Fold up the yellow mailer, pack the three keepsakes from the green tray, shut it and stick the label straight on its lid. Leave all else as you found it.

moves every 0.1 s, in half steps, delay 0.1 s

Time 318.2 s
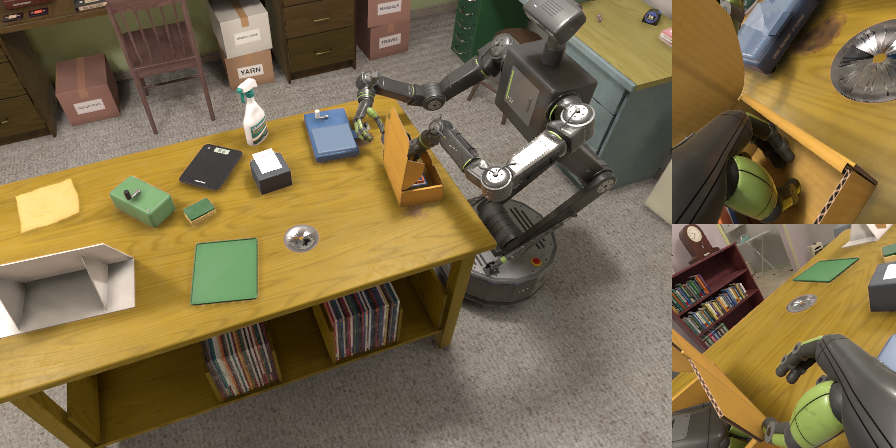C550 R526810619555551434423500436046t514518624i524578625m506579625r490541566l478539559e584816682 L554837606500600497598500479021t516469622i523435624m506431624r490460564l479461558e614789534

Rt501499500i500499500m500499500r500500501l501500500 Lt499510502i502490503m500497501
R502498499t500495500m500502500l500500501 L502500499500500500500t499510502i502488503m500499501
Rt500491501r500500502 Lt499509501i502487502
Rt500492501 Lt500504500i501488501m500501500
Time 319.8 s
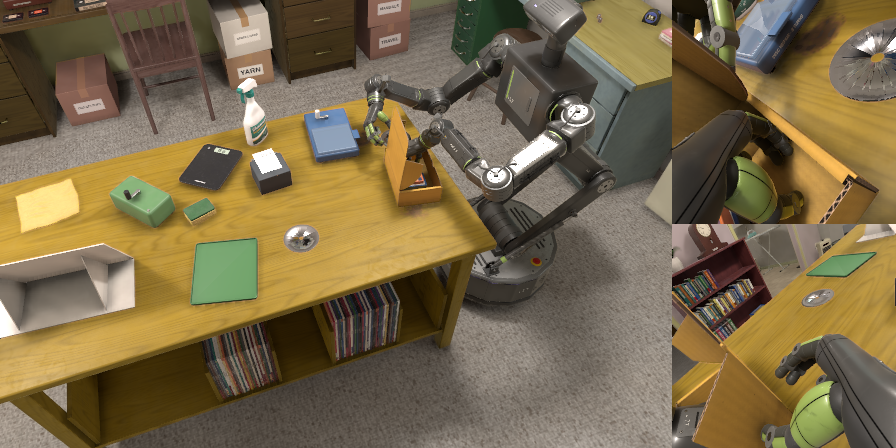C550 R536810612557552436425500434051t513512624i524577625m507577625r490541566l479539560e589821680 L555836605500600497598499479036t513479624i524426625m506429625r490460566l479461560e614789534

R497496476 Li500503501
Rt505505500
Rt504506500 Lt503496500
Rt504507500 Li500502501
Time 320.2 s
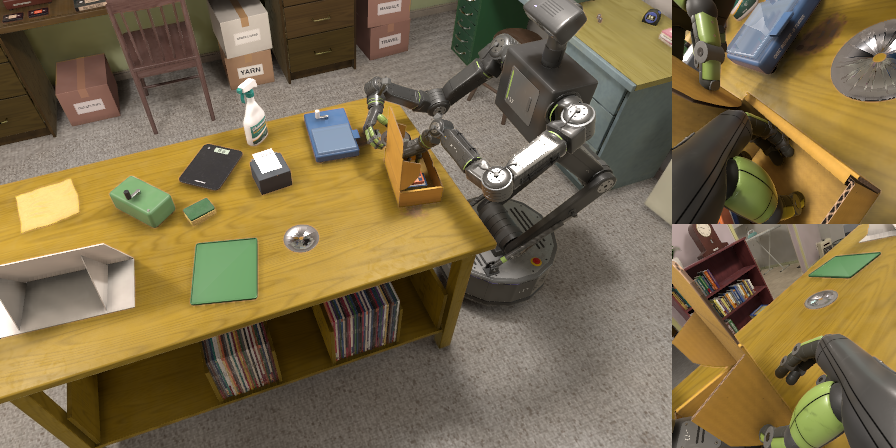C550 R535810608557552436425500434051t514511624i524577625m507577625r490541566l479539560e588820678 L554836605500600497598500479037t514480625i524428626m506429625r490460566l479461560e615789533

Rt504507500 Lt503495499i500503500
Rt504507500
hold
Rt503506500
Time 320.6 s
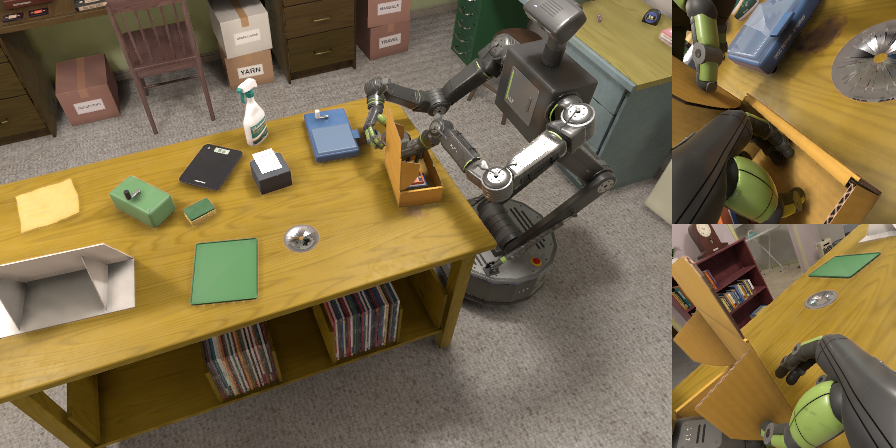C550 R535810608557552436425500434047t515515624i524577625m507577625r490541566l479539560e588820678 L554836605499600497598500479032t516476624i524429625m506429625r490460566l479461560e615789533

hold
Lt500499501
Rt503505500
Rt502504500i500498500m500498500 Lt500500501
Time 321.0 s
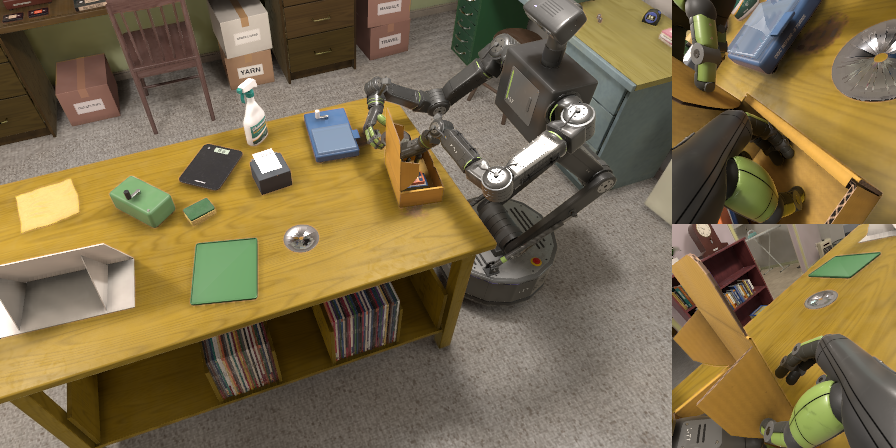C550 R535810608557552436425500434046t516517625i524577625m507577625r490541566l479539560e588820678 L554836605500600497598500480031t517475624i524429625m506429625r490460566l479461560e615789533

R505496496t500501500i500495500m500495500 Lt499501501
R509496498500498500500t499500500
R511496498500496500500i500495500m500495500 Lt499502500
R514496498500496500500i500495500m500495500 Lt498503500
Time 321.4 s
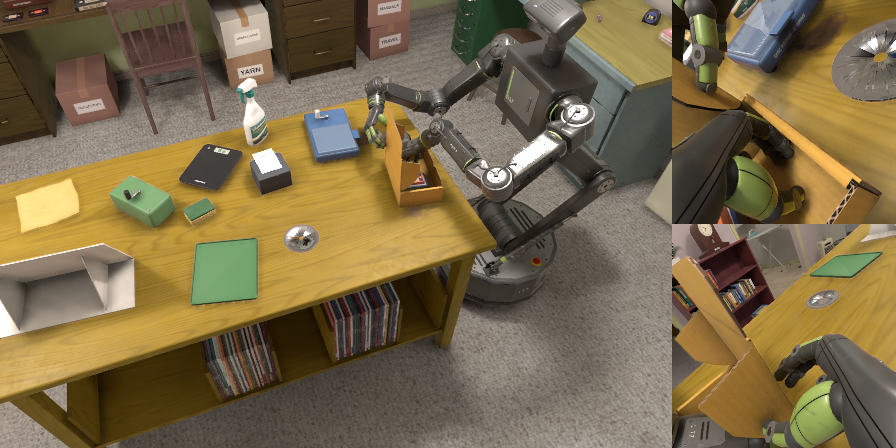C550 R536809608558552436426500433041t514517625i524572625m506573625r490541566l479539560e588820678 L554836605500600497598499480031t516475625i523429625m506429625r490460566l479461560e614789533

R511496498500500500500t502500500i500495500m500495500
R507496496498508501500i500495500m500495500
R503498495498514501500i500495500m500495500 Lt498502500i501499501
R502498493500516500500i500495500m500495500
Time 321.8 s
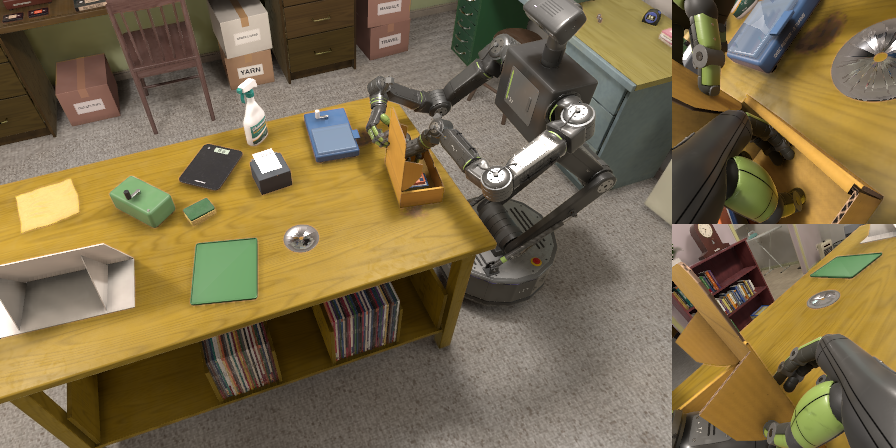C550 R538809608555552434423500436035t512516624i524565625m506566625r490541566l479539560e591822679 L554836605500600497598499480032t516477624i523431625m506429625r490460566l479461560e614789533

R501498492500520500500i500495500m500495500 Lt498501500i501498501
R502498490500524500500i500495500m500495500 Li501497501
R502498490500528500500i500495500m500495500 Li501496501
R502498490499528498500i500495500m500495500 Lt497500500
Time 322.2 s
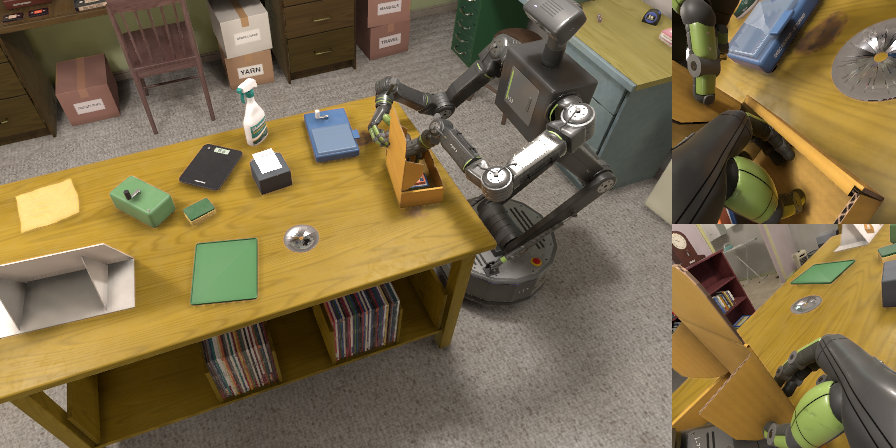C550 R538809607545552427415500447031t511515624i524560626m506560625r490541566l479539560e594825679 L554836605500600497598499480032t516478624i523432625m506429625r490460566l479461560e615789533

R502500490499530498500i500494500m500495500 Li501495501
R501500489500530500500i500494500m500495500e527518513
R502500487500528500500i500494500m500495500e523514514 Li502494502
R502500487497524500500t505506500i500498499m500499499e523514502 Li502494502
